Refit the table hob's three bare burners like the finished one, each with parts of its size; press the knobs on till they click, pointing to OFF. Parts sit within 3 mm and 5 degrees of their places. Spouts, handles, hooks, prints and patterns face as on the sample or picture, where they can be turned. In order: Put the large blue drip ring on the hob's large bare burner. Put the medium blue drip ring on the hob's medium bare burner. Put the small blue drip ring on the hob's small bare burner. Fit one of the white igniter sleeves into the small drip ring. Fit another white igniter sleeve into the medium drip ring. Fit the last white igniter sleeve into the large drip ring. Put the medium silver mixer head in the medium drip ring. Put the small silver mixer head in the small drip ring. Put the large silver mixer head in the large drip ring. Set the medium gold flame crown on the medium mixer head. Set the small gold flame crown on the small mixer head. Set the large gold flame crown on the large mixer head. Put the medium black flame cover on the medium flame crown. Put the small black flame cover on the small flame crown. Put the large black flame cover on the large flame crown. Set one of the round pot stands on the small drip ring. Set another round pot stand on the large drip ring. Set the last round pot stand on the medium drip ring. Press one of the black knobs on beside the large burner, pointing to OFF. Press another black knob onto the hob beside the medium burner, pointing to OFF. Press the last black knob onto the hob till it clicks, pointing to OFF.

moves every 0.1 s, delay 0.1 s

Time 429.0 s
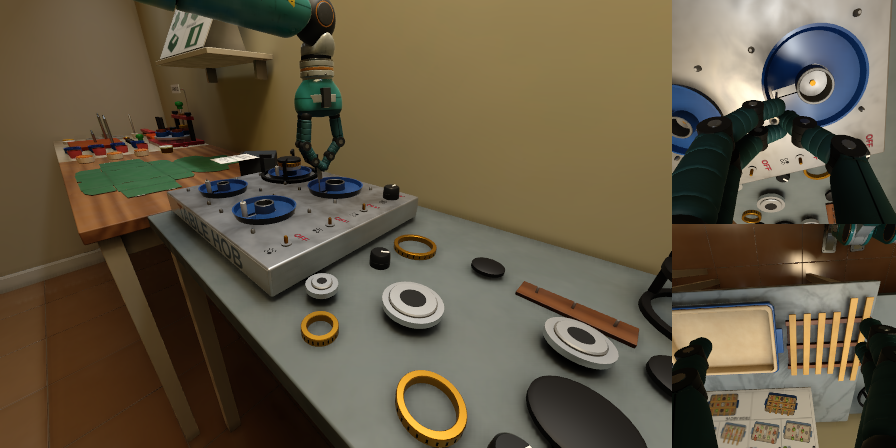C526 R599490173500600500430500571126t500425646i512574647m488574647e580465108 L492528384505600498590496542000t500504645i512493646m488496646e433463336 E545526

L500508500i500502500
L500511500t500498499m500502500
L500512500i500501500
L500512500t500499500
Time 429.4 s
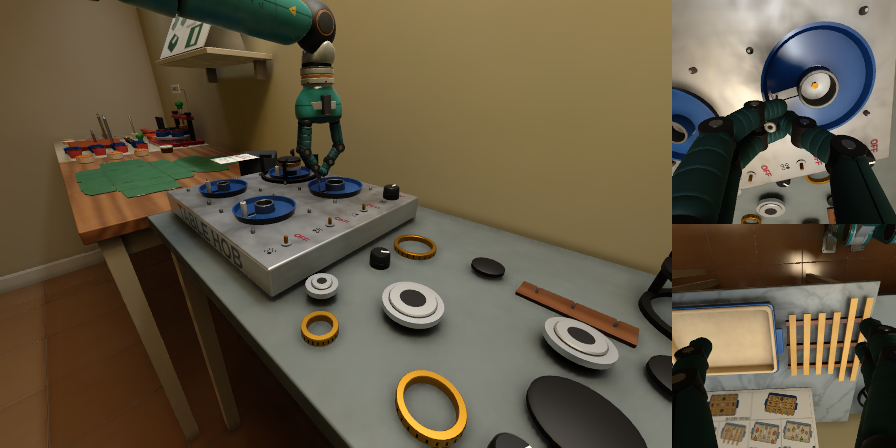C526 R599490173500600500430500571126t500425646i512574647m488574647e580465108 L492531384505600498590497542000t500503645i512495646m488497646e433464336 E545526

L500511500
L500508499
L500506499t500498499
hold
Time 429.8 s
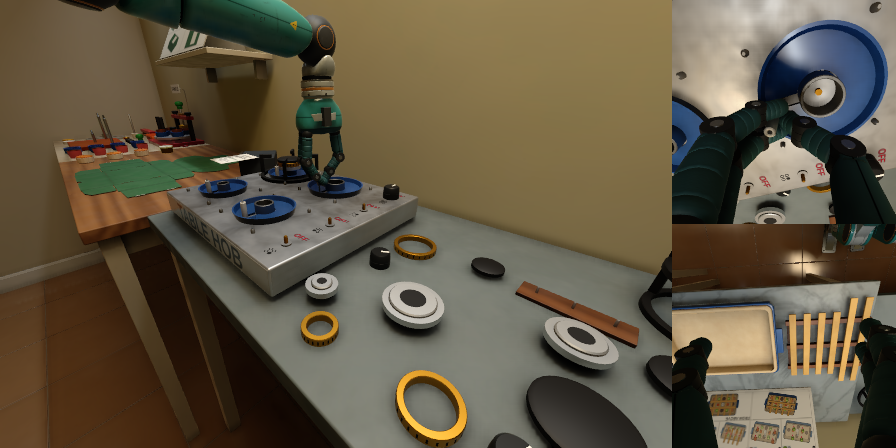C526 R599490173500600500430500571126t500425646i512574647m488574647e580465108 L492535384505600498590497542000t500504645i512496645m488497646e434466336 E545526

hold
hold
L499500500t500499500i500498501m500500499
Lt500506500i500493501m500493500
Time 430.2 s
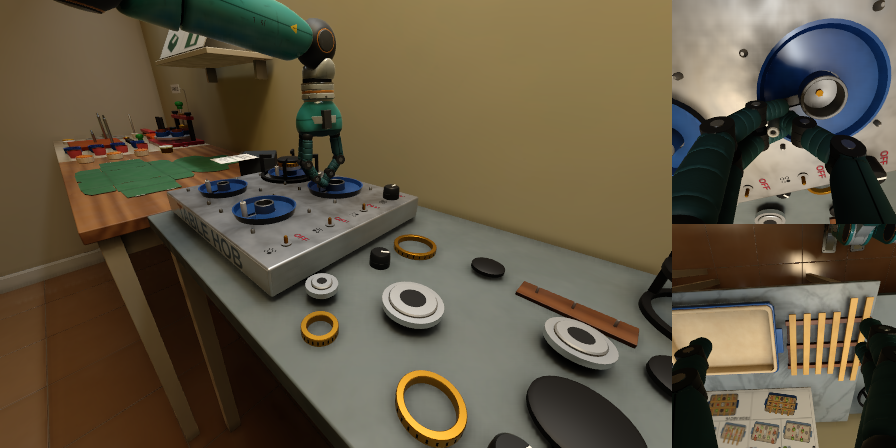C526 R599490173500600500430500571126t500425646i512574647m488574647e580465108 L492536384505600498591497542000t500504645i512496645m488497646e434466336 E545526

Lt500513500i500488501m500486501
Lt500515500i500486501m500485501
Li500487501m500487501
L500500500i500492501
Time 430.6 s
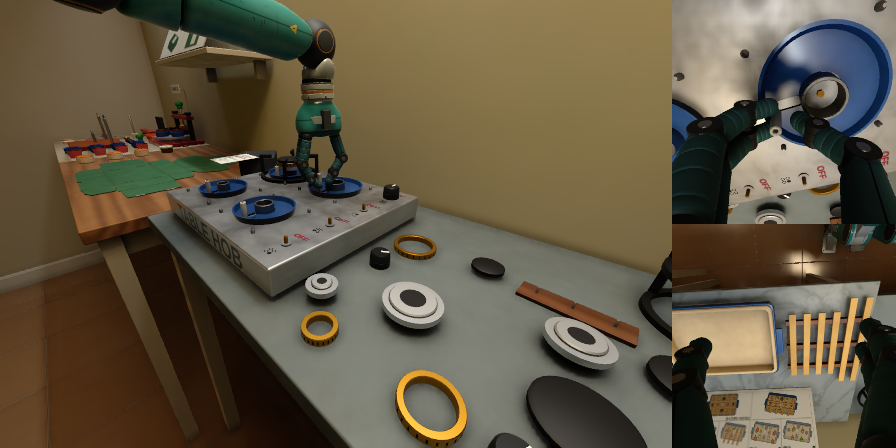C526 R599490173500600500430500571126t500425646i512574647m488574647e580465108 L491536384505600498590497542013t500515645i512485646m488485646e434466336 E545526

Lt500505501i500498500m500498500
hold
Lt500506502i500501500
hold
Lt500507502
L500500500
Lt500508502
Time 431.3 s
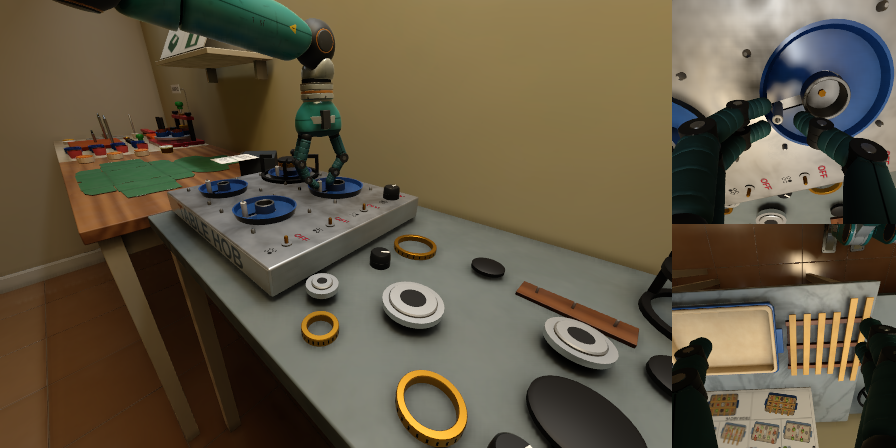C526 R599490173500600500430500571126t500425646i512574647m488574647e580465108 L491536383505600498590497543019t500517644i512481647m488481647e434466336 E545526

Lt500507502
L501501500t500507502
hold
Lt500507502
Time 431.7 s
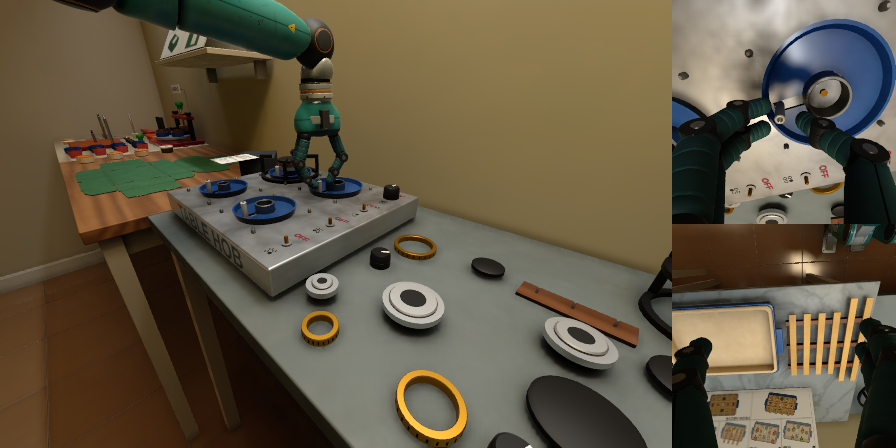C526 R599490173500600500430500571126t500425646i512574647m488574647e580465108 L491536383505600498590497543021t500519645i512481647m488481647e433466336 E545526

hold
Lt500507503
L501500501t500517502i500491500m500491500
L500498500t500529500i500483500m500483500
L500495500t500540498i500477500m500477500
L502492501t500540497
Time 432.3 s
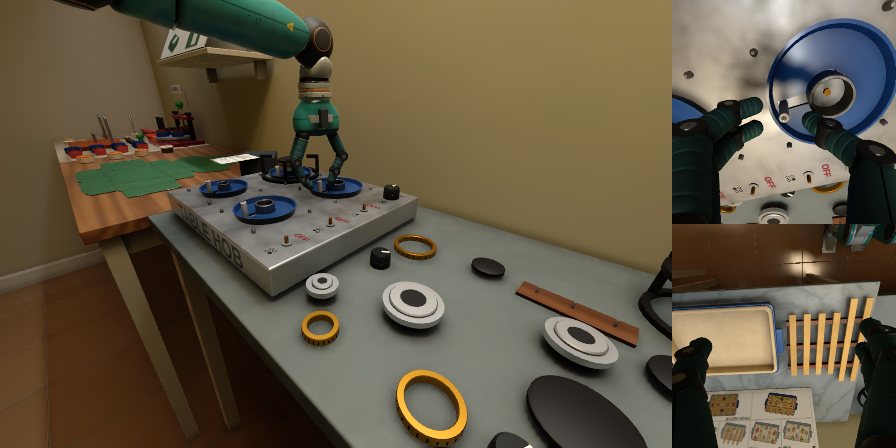C526 R599490173500600500430500571126t500425646i512574647m488574647e580465108 L491535383505600498590497542048t500535646i512470647m488470647e432466336 E545526

L501486499t500508499
L503477496t500491501
L509475488501502500500t500487502i500498500m500498500
L518482477501504500500t500492501
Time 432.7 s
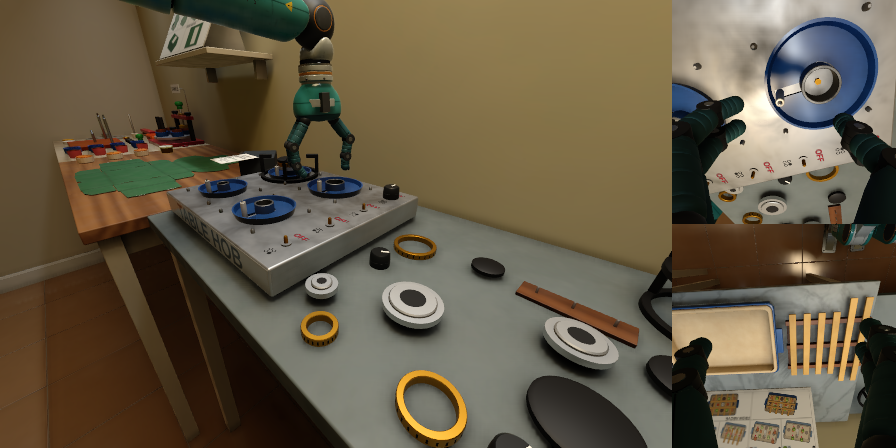C526 R599490173500600500430500571126t500425646i512574647m488574647e580465108 L492528382505600498591496542077t500551645i512457647m488457647e432463336 E545526

L527491468500505500500
L533498461500504501500e511495501
L536501458500504501500
L536502456500505501500
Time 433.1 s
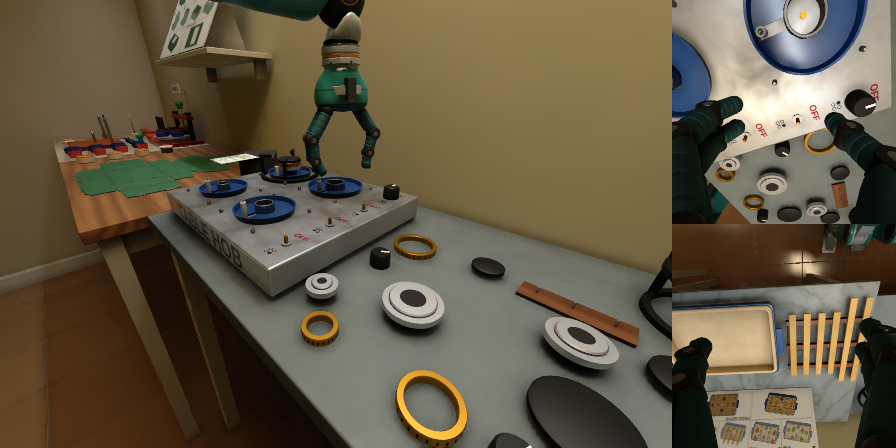C526 R599490173500600500430500571126t500425646i512574647m488574647e580465108 L504525367504600499593497536072t500546646i512456647m488456647e433460336 E545526

L535503457500505501500
L535505457500505500500
L535506457500504500500
L536507457500504500500
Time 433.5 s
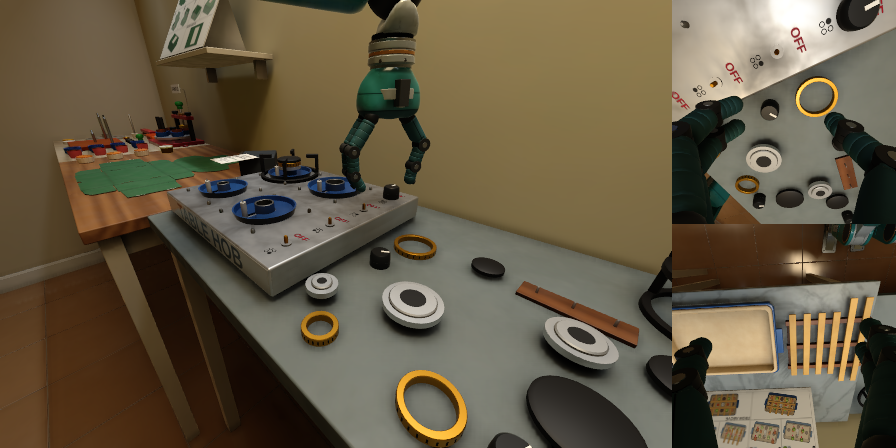C526 R599490173500600500430500571126t500425646i512574647m488574647e580465108 L519526348503600499596497529072t500546646i512456647m488456647e443461336 E545526

L536507457500505501500
L535508457500505501500
L535509458500504500500
L535511458500504500500e539505491
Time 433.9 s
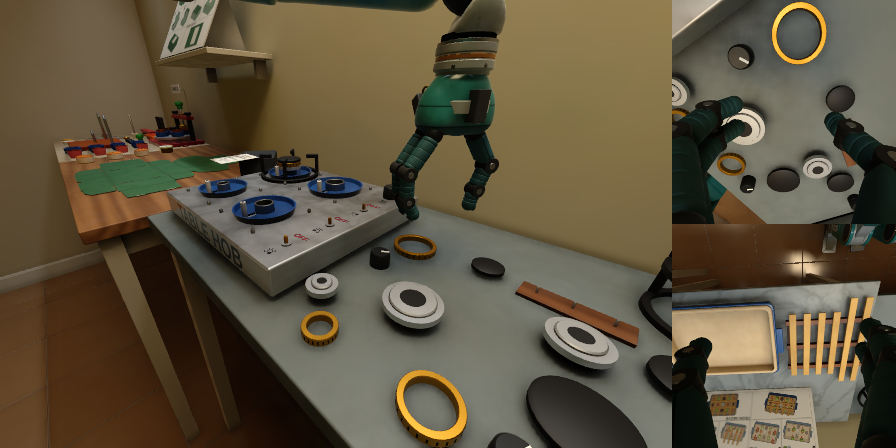C526 R599490173500600500430500571126t500425646i512574647m488574647e580465108 L535529329502600499597499523072t500546646i512456647m488456647e457464335 E545526

L535511458501505500500
L535512458501505500500
L534513459500504501500
L533516460500504501500
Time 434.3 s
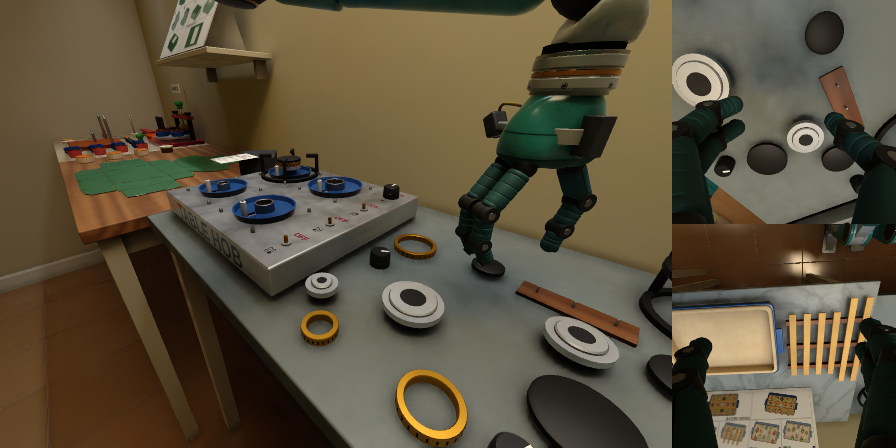C526 R599490173500600500430500571126t500425646i512574647m488574647e580465108 L550534311501600500599499516072t500546646i512456647m488456647e475467330 E545526

L527519467500505500500
L518521478500504500500
L509518489500503500500
L504510496
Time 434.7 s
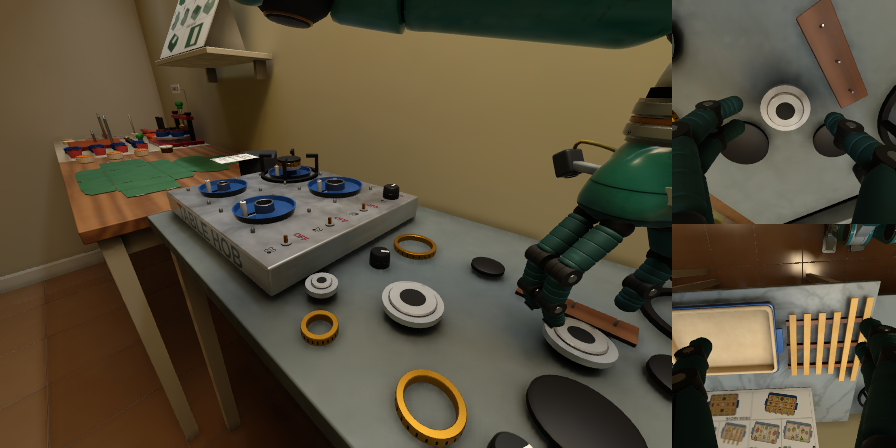C526 R599490173500600500430500571126t500425646i512574647m488574647e580465108 L560543299499600500599501510072t500546646i512456647m488456647e489472322 E545526

hold
hold
hold
L500509499i500501500m500501500
L500518498t500496500i500503500m500504500
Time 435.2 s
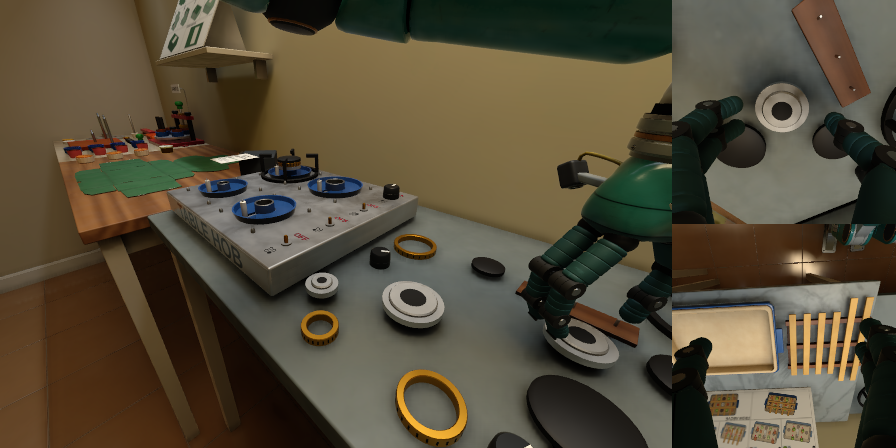C526 R599490173500600500430500571126t500425646i512574647m488574647e580465108 L561544298500600500600500509072t500546646i512456647m488456647e491474321 E545526

L500518498t500497500m500503500
L501510500
L500505500t500496500i500504500m500504500
Lt500498500i500501500m500502500
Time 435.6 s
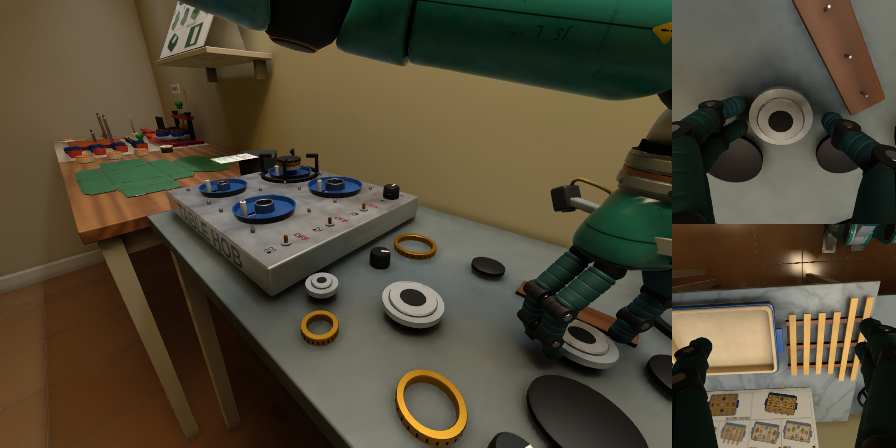C526 R599490173500600500430500571126t500425646i512574647m488574647e580465108 L561551298500600500600500509067t500543646i512459647m488459647e491477320 E545526

Lt500499500m500499500
Lt500501500m500499500
Lt500496500i500504500m500504500
Lt500488500i500512500m500512500
Lt500488500i500512500m500512500
Lt500498500i500501500m500501500
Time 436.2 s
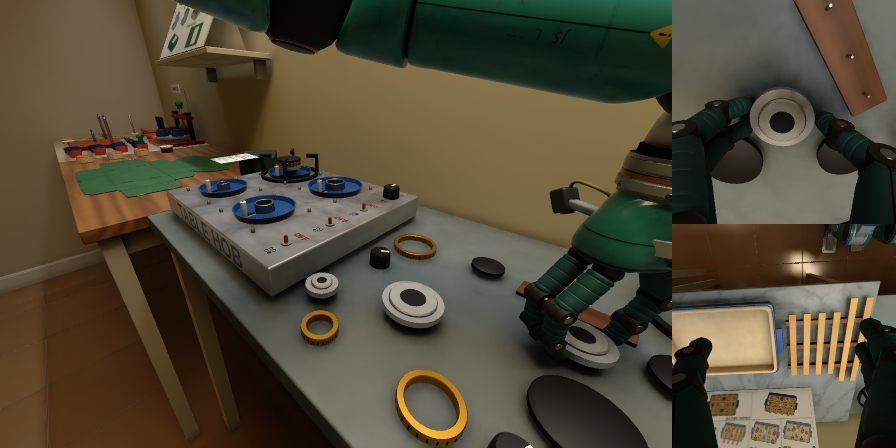C526 R599490173500600500430500571126t500425646i512574647m488574647e580465108 L561551298500600500600500509052t500535646i512466647m488466647e491477320 E545526

Lt500497499i500501499m500502499
Lt500493498i500504499m500504499
Lt500491498i500506499m500506499
Lt500490498i500508499m500508499
hold
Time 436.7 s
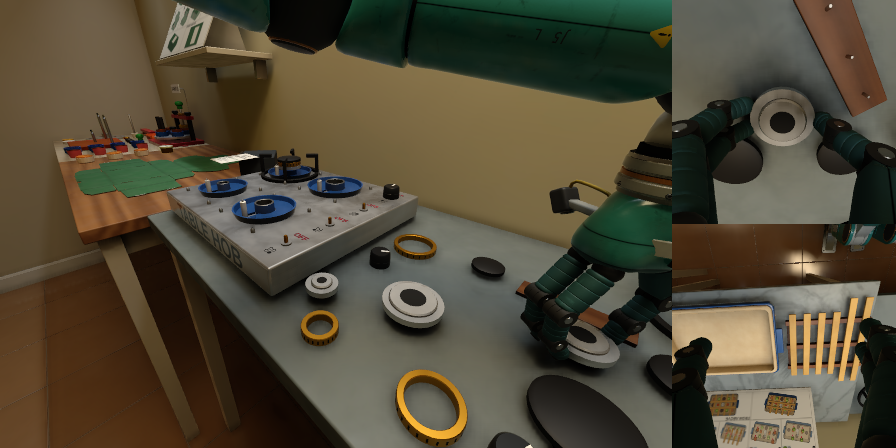C526 R599490173500600500430500571126t500425646i512574647m488574647e580465108 L561551298500600500600500509050t500534645i512467647m488466647e491477320 E545526

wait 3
L496486502
L490474506
L479471515
L467477523
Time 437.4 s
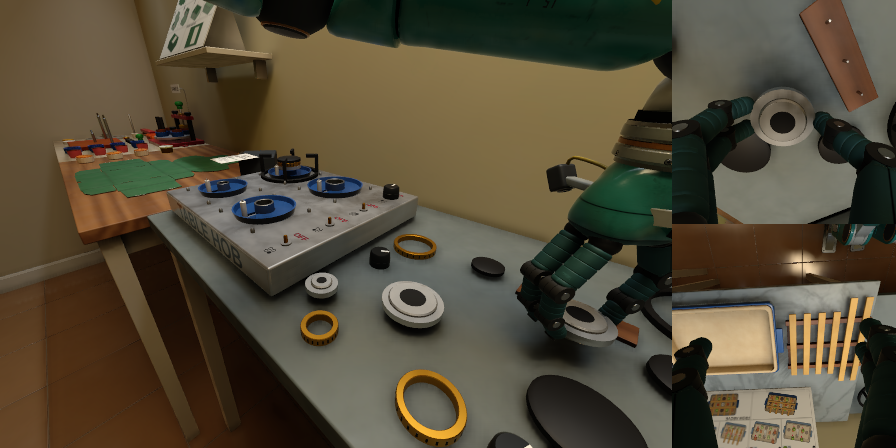C526 R599490173500600501430500571126t500425646i512574647m488574647e580465108 L558544299500600500600500509050t500534645i512467647m488467647e489474322 E545526

L459480528
L455483529
L455484529
L455485530
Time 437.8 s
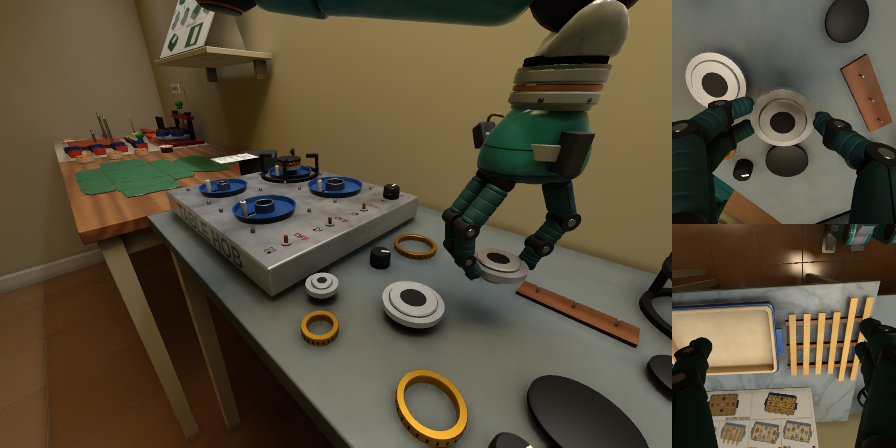C526 R599490173500600501430500571126t500425646i512574647m488574647e580465108 L540535311501600500600499509050t500534645i512467647m488467647e471468331 E545526

L455486530
L455487530500500501500
L454488530e453484503
L454488531
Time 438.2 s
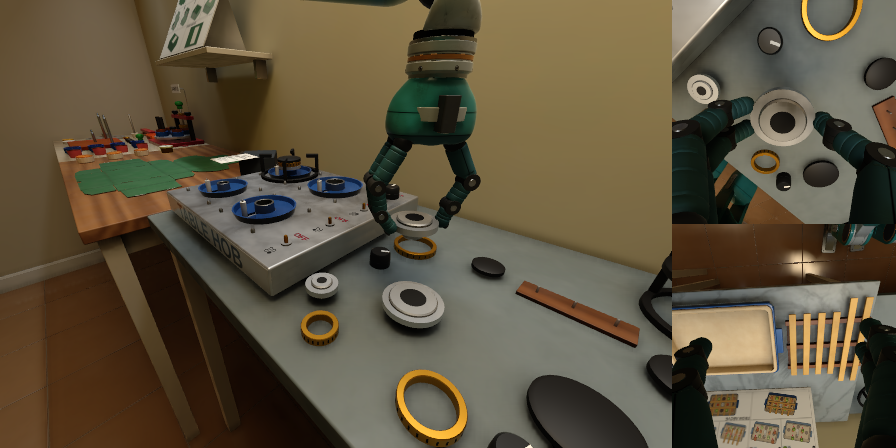C526 R599490173500600501430500571126t500425646i512574647m488574647e580465108 L520529324500600500600500509050t500534645i512467647m488467647e450463336 E545526

L454489531499500501500
L455491530
L454495530
L454497531
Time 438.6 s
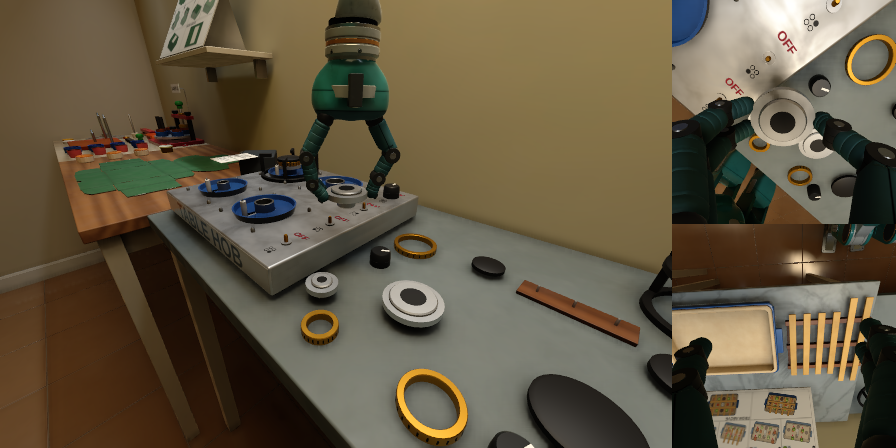C526 R599490173500600501430500571126t500425646i512574647m488574647e580465108 L500525338499600500600501509050t500534645i512467647m488467647e429456335 E545526

L453499531
L453500531
L455503530500500501500
L458507528
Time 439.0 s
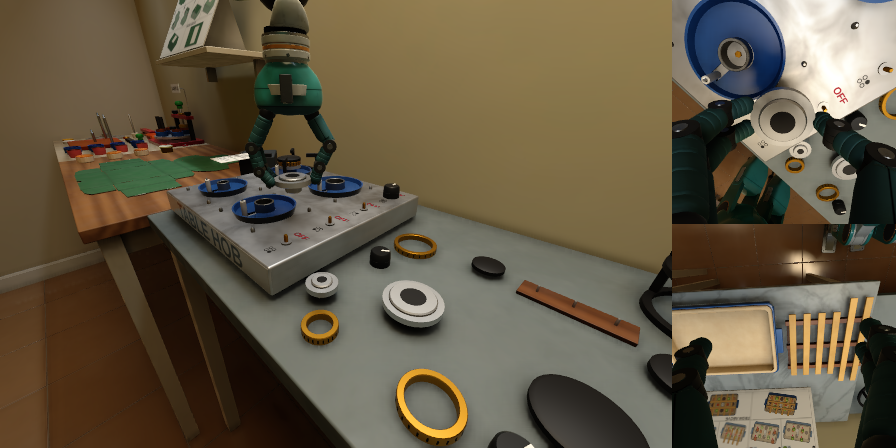C526 R599490173500600501430500571126t500425646i512574647m488574647e580465108 L480525351499600500600501509050t500534645i512467647m488467647e412453329 E545526

L469514521
L481518513
L492512506
L498504501
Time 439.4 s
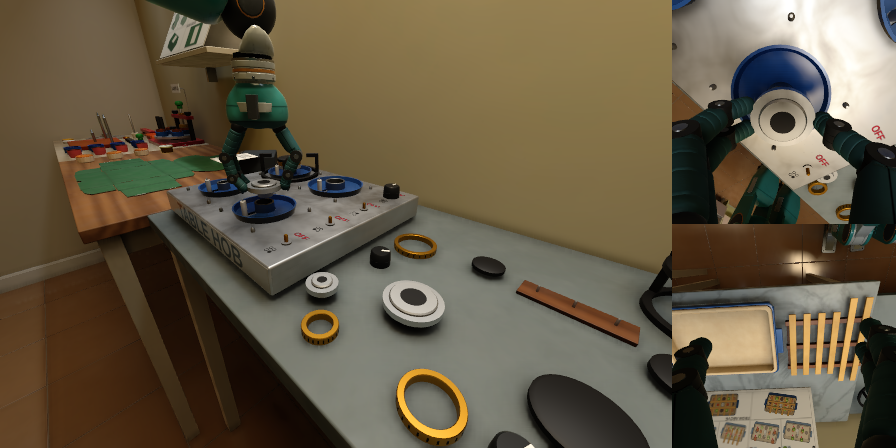C526 R599490173500600500430500571126t500425646i512574647m488574647e580465108 L468531359498600500600502509050t500534645i512467647m488467647e405452326 E545526

L500500500501500500500
hold
hold
L499502500
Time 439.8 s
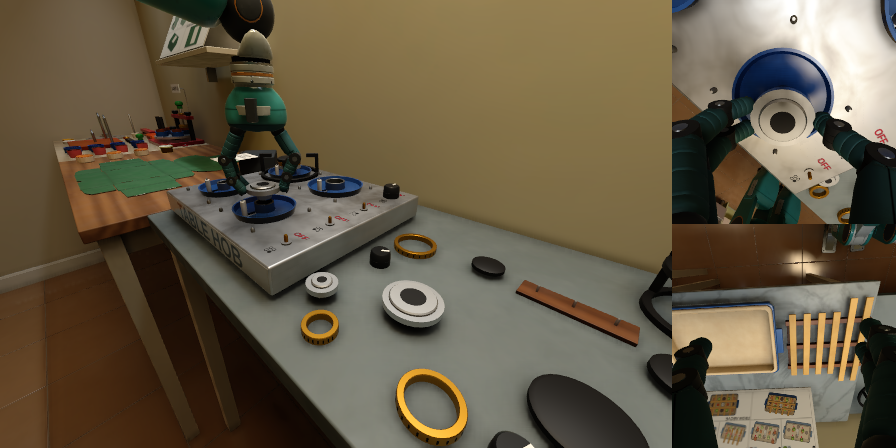C526 R599490173500600500430500571126t500425646i512574647m488574647e580465108 L468531359498600501600501509050t500534645i512467647m488467647e405452326 E545526

L498504501501500500500
L499505501
L500506500
L500507500500500499500
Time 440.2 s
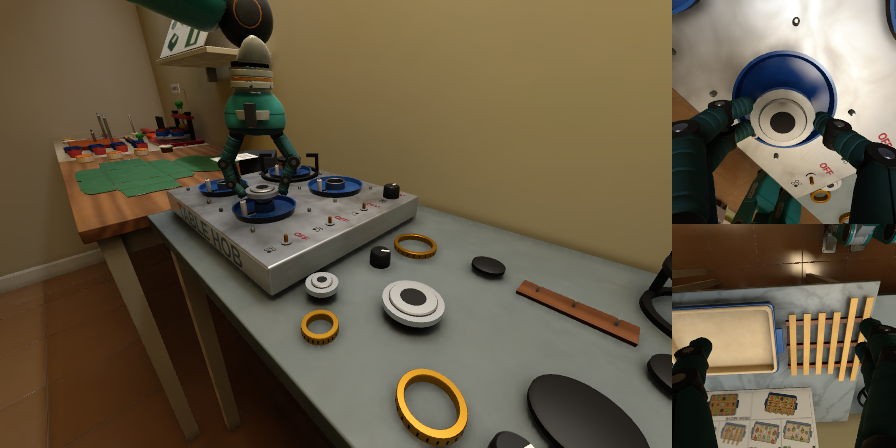C526 R599490173500600500430500571126t500425646i512574647m488574647e580465108 L467533360498600501600501509050t500534645i512467647m488467647e405452326 E545526

L500507500
L500506500
L500505500
L500503500
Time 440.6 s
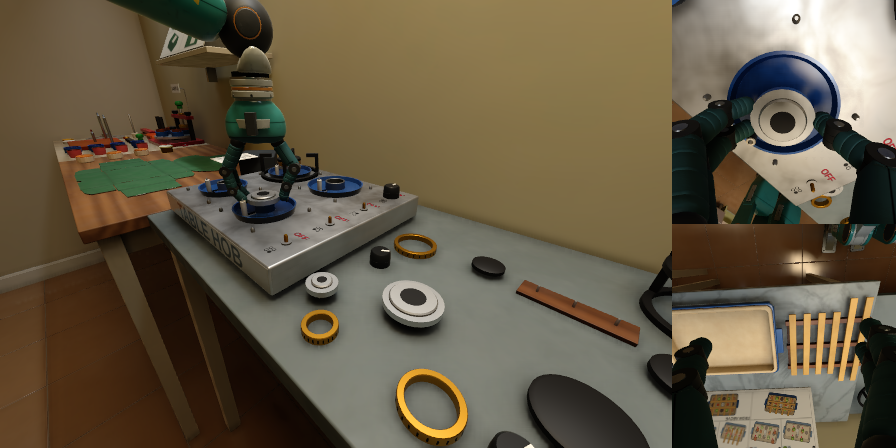C526 R599490173500600500430500571126t500425646i512574647m488574647e580465108 L467536360499600501600501509050t500534645i512467647m488467647e405453326 E545526

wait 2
L500500500t500495499i500504499m500504499
L500499500t500499500i500501500m500501500
Lt500502500i500498500m500498500
L500498500t500503500i500497500m500497500
L500495500t500504500i500496500m500496500
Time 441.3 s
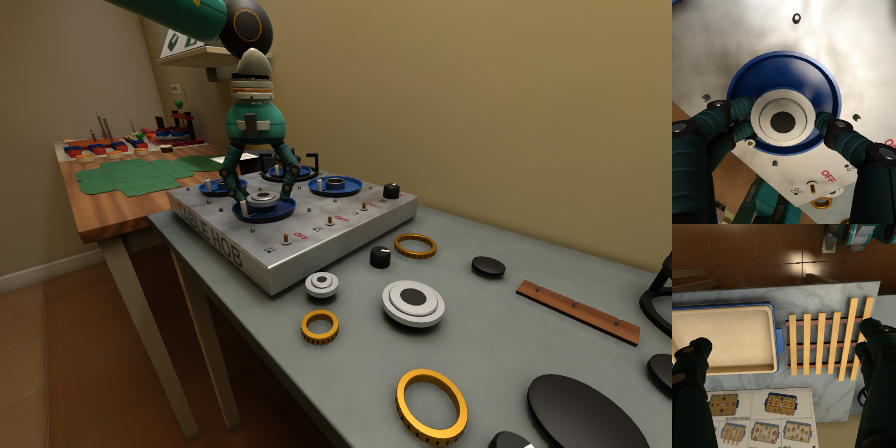C526 R599490173500600500430500571126t500425646i512574647m488574647e580465108 L467536360499600501600501509054t500536646i512465647m488465647e405453326 E545526

L500490500t500505500i500496500m500495500
L501482499500497500500t500503500m500497500
L502474497500494500500t500502500
L505471492500491500500
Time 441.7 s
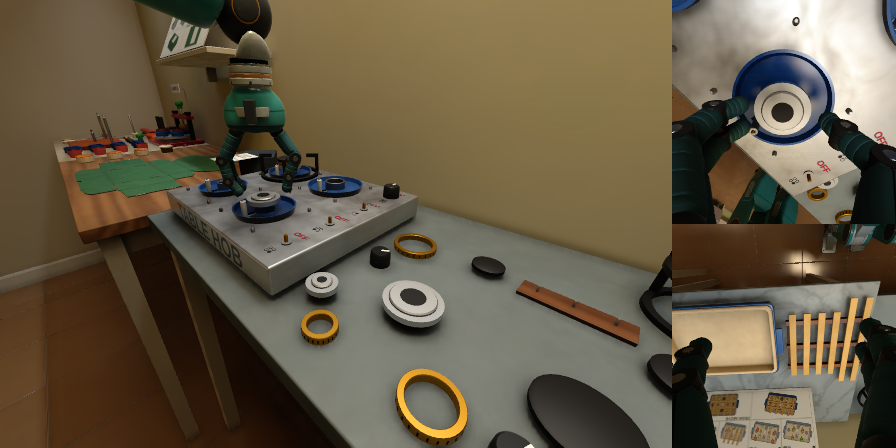C526 R599490173500600500430500571126t500425646i512574647m488574647e580465108 L467530359499600502599501512062t500540646i512461647m488461647e404452325 E545526

L510473485500490500500e500489498
L518482475500490500500
L524492467500489500500
L526503462499489500500
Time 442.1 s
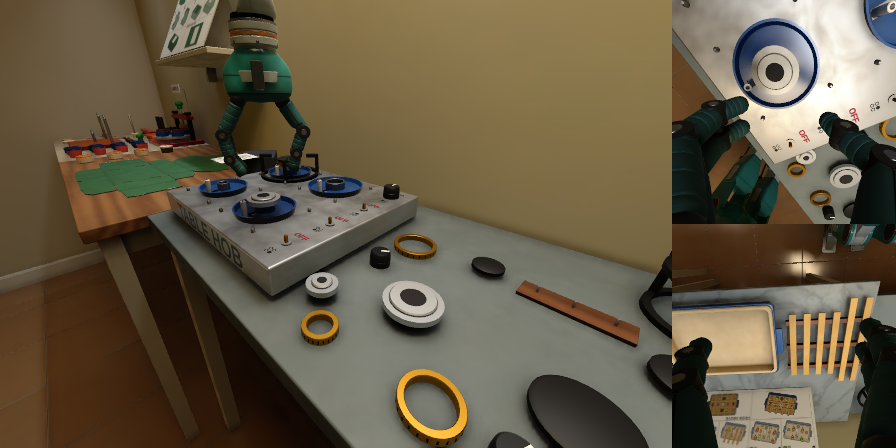C526 R599490173500600500430500571126t500425646i512574647m488574647e580465108 L473521351499600502596500526062t500541646i512461647m488461647e404448324 E545526

L527508460499489500500
L527511460500489500500
L527513460500489499500
L526517463500489499500
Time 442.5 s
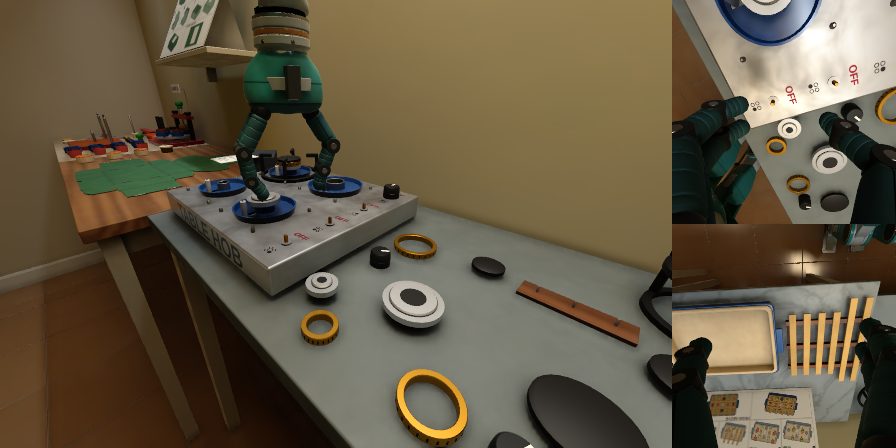C526 R599490173500600500430500571126t500425646i512574647m488574647e580465108 L485524334499600501591500542063t500541646i512461647m488461647e411451328 E545526

L523521466499489500500
L517528475499489500500e524514509
L511533485500489499500
L505532492500490499500
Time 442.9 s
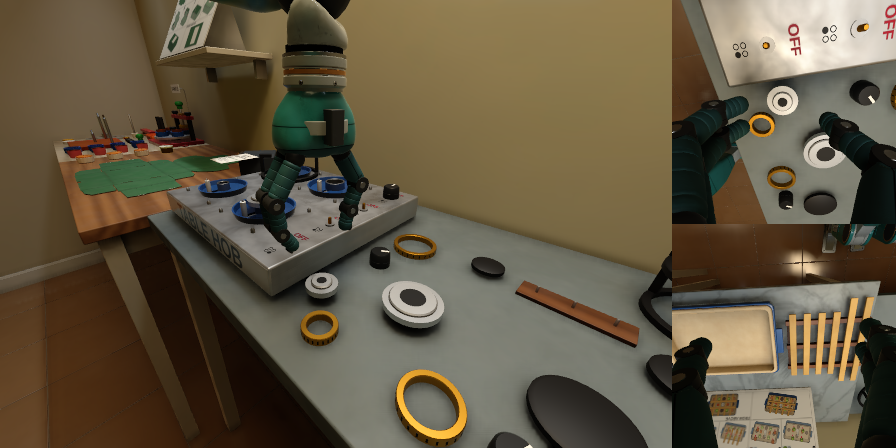C526 R599490173500600501430500571126t500425646i512574647m488574647e580465108 L494535321500600501583500556063t500541646i512461647m488461647e422458333 E545526

L501528497499491500500
L500515500
hold
hold
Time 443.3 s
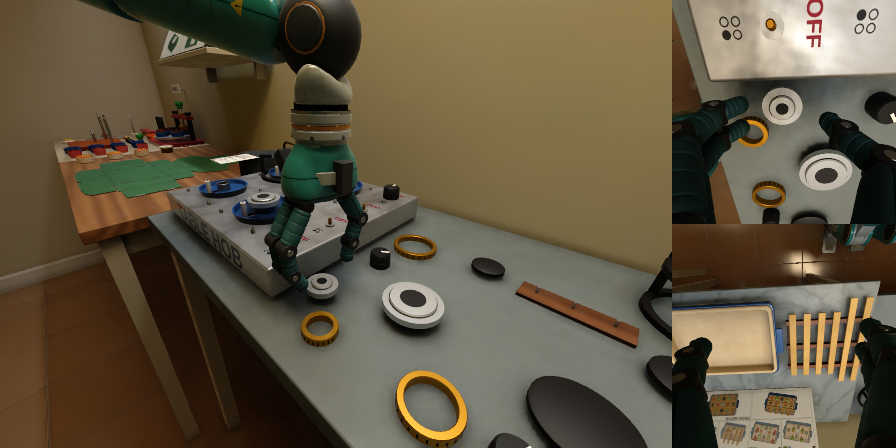C526 R599490173500600500430500571126t500425646i512574647m488574647e580465108 L495544320500600500577500564063t500541646i512461647m488461647e425463334 E545526

hold
L500509501t500496500i500504500m500504500
L500518501t500495500i500505500m500505500
L500517500t500495500i500505500m500505500
L500510500t500498500i500502500m500502500
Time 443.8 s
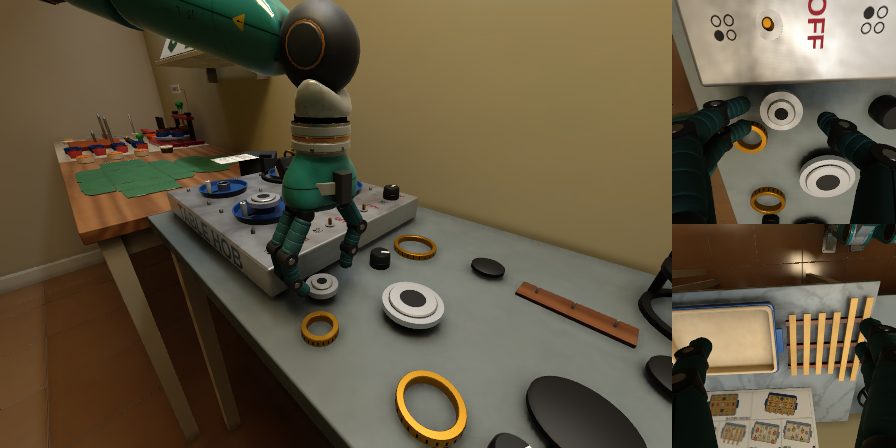C526 R599490173500600500430500571126t500425646i512574647m488574647e580465108 L495548320500600500577500564057t500538646i512464647m488463647e425465335 E545526

L500505500t500494499i500504499m500504499
Lt500498500i500502500m500502500
Lt500495499i500504499m500504499
Lt500501500i500499500m500499500
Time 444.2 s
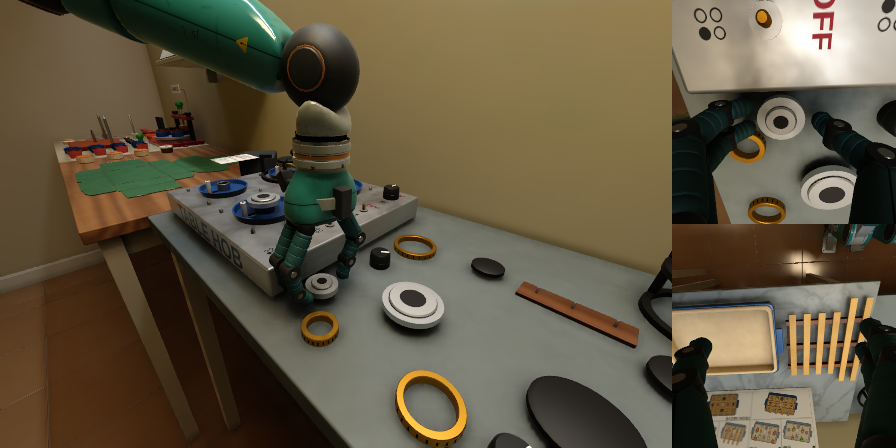C526 R599490173500600500430500571126t500425646i512574647m488574647e580465108 L495551320500600500577500564048t500533645i512468646m488468646e426467335 E545526

Lt500496500i500504500m500504500
Lt500489501i500511501m500511501
hold
Lt500499500i500501500m500501500
Lt500498498i500501498m500501498
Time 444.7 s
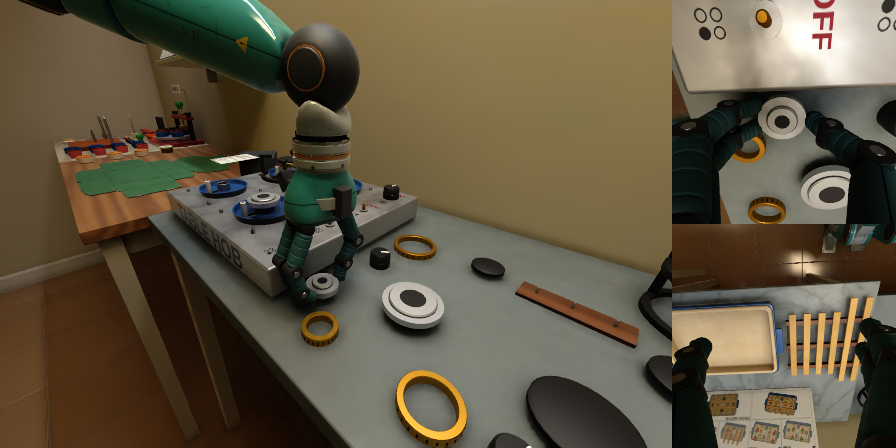C526 R599490173500600500430500571126t500425646i512574647m488574647e580465108 L495551320500600500577500564036t500527646i512474647m488473647e426467335 E545526

Lt500494497i500503498m500504498
Lt500492497i500505498m500505498
hold
Lt500492498i500507499m500507499
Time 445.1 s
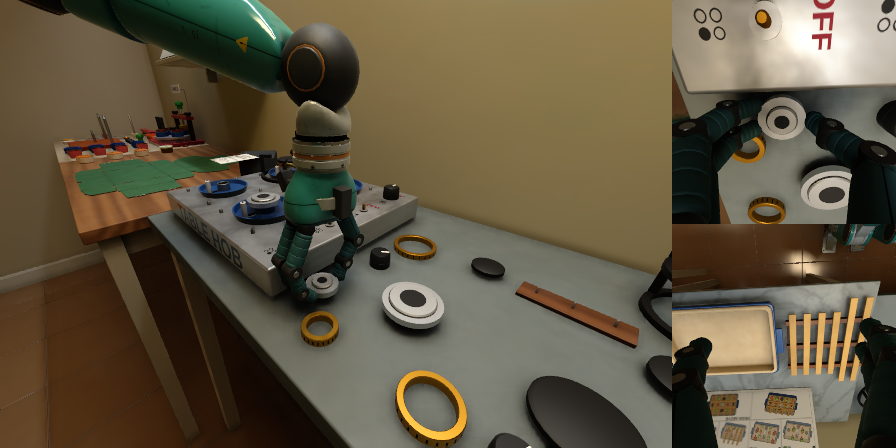C526 R599490173500600500430500571126t500425646i512574647m488574647e580465108 L495551320500600500577500564036t500527645i512473646m488473646e426467335 E545526

hold
hold
hold
L499486500500497500500
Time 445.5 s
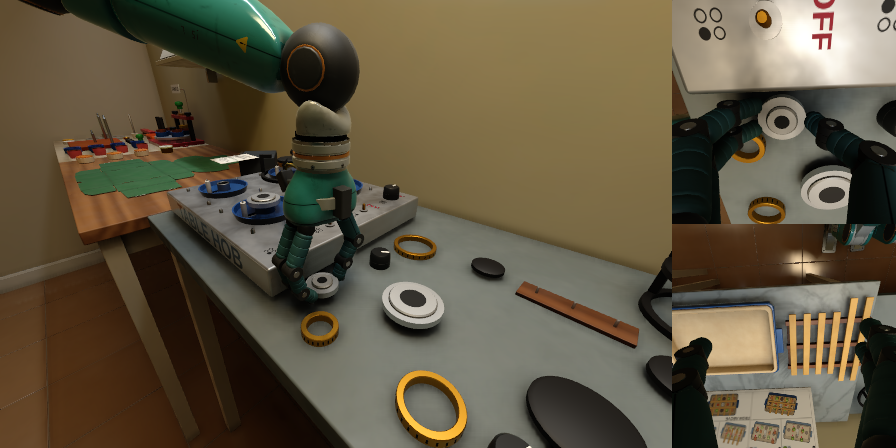C526 R599490173500600500430500571126t500425646i512574647m488574647e580465108 L495551320500600500577500564036t500526645i512474647m488473647e426467335 E545526

L499470501500495500500
L496458505500492500500
L492453510500489500500
L485457519500487500500
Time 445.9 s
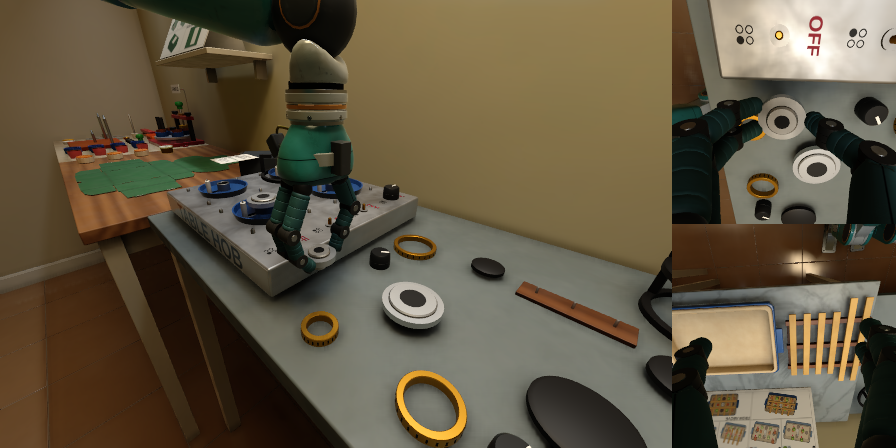C526 R599490173500600500430500571126t500425646i512574647m488574647e580465108 L493537321500600500570500571036t500526645i512474647m488473647e423461334 E545526

L478465527500487500500
L472474534499488501500
L470481538499488501500
L468487540500488500500
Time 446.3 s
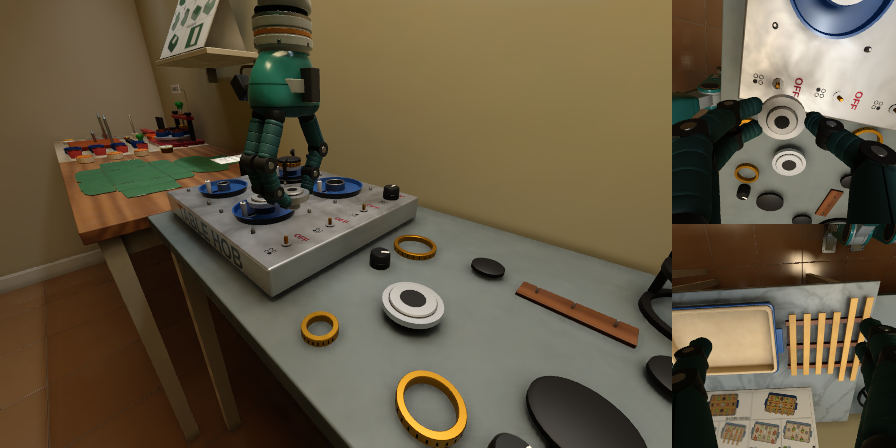C526 R599490173500600500430500571126t500425646i512574647m488574647e580465108 L483523334500600499556500583036t500526645i512474647m488473647e411452329 E545526

L467489540500488500500
L467491540500488500500
L467493540500488501500
L467497541500487501500
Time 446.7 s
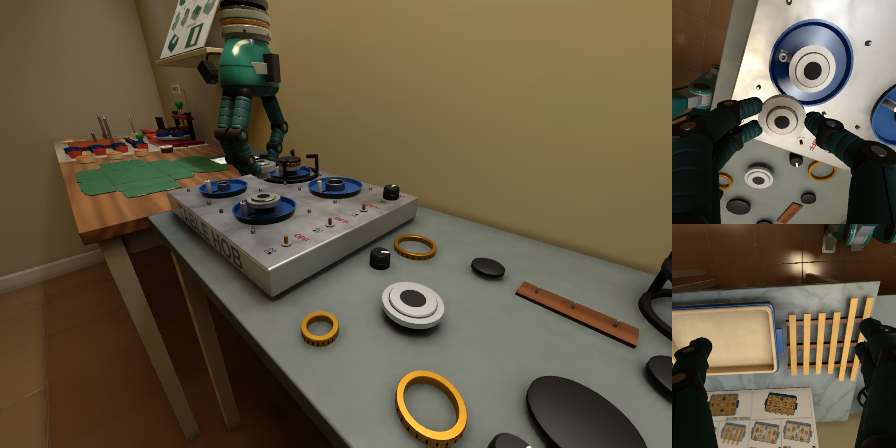C526 R599490173500600501430500571126t500425646i512574647m488574647e580465108 L469519351500600499540501592036t500526645i512474647m488474647e402448323 E545526

L467501541500487500500
L466504541500488500500
L466505541501488501500
L467507541501488501500e504503503
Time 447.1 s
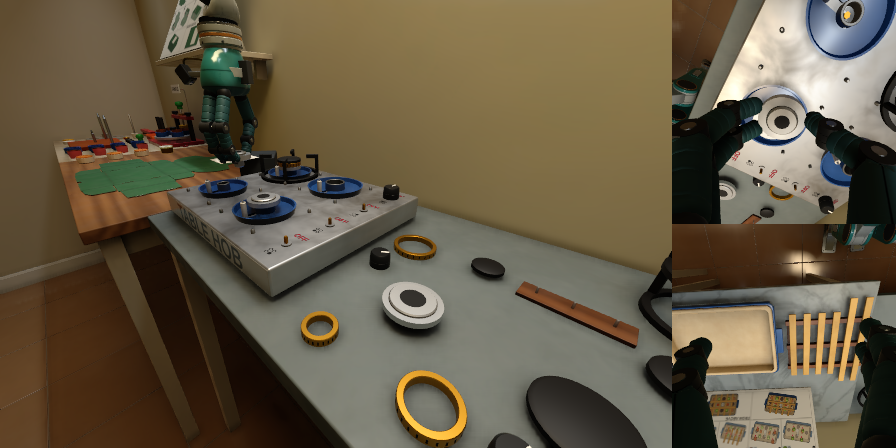C526 R599490173500600500430500571126t500425646i512574647m488574647e580465108 L454519369500600498522502598036t500526645i512474647m488474647e399448321 E545526

L468509540500488501500e508505506
L472512535500488500500
L477518529500488501500
L485521519501488501500
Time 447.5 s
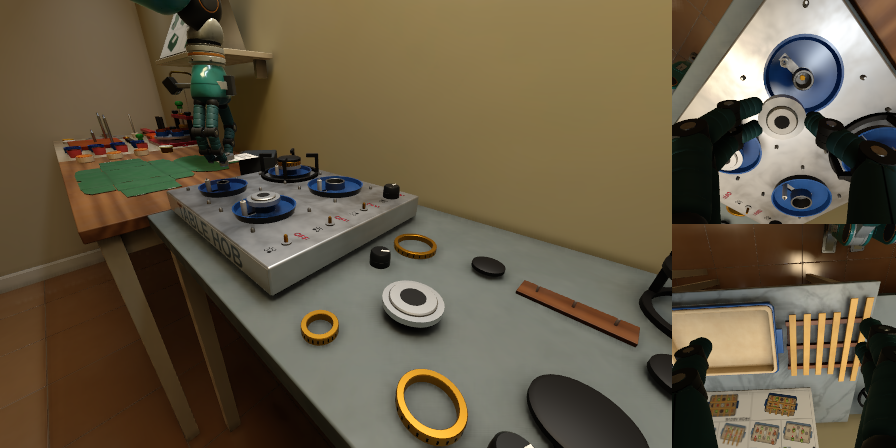C526 R599490173500600500430500571126t500425646i512574647m488574647e580465108 L441523385500600498503502600036t500526645i512474647m488474647e402450324 E545526

L492523509501490501500
L496515503501494500500
hold
L501500500
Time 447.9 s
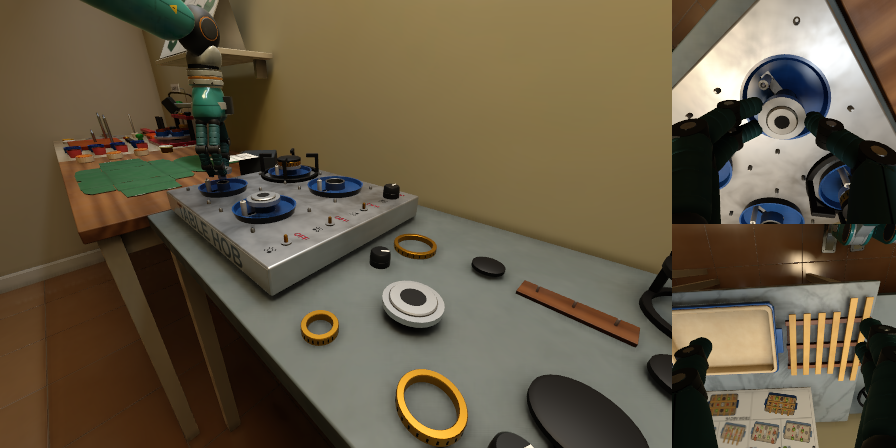C526 R599490173500600500430500571126t500425646i512574647m488574647e580465108 L438531389500600498491502600036t500526645i512474647m488474647e405454326 E545526

L501500500
hold
hold
L500502501
L499505501
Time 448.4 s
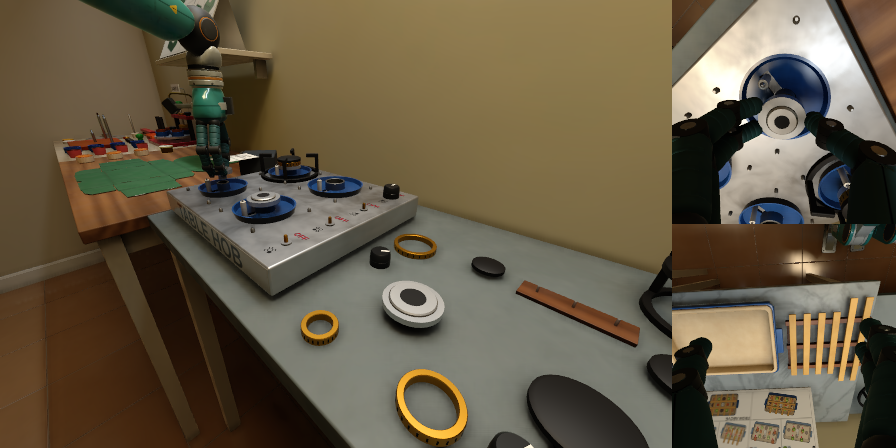C526 R599490173500600500430500571126t500425646i512574647m488574647e580465108 L438531389500600499491501600036t500526645i512474647m488474647e405454326 E545526

L499506501
L499506500
L500507500
L500507500
